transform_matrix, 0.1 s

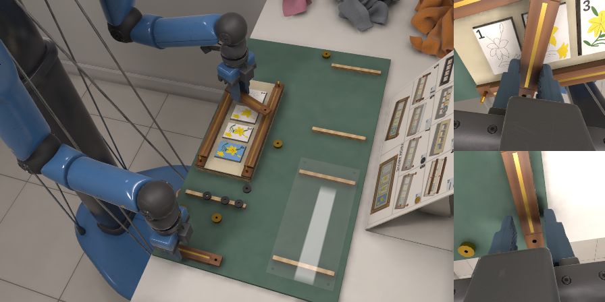R 356 -259 42, 0 0 -100, 0 -100 0, 35. L 363 189 82, 0 -1 -100, -42 -91 1, 24. Base. Camera 725 -620 1074, -27 51 -82, 94 33 -11
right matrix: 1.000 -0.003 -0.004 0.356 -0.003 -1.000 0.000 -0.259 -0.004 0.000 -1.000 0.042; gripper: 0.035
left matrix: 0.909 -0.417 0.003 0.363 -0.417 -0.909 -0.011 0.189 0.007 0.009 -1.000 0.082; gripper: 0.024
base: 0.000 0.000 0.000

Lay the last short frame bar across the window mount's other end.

right matrix: 1.000 -0.003 -0.004 0.357 -0.003 -1.000 -0.001 -0.259 -0.004 0.001 -1.000 0.042
left matrix: 0.993 -0.116 0.005 0.357 -0.116 -0.993 -0.001 0.235 0.005 0.001 -1.000 0.080; gripper: 0.000
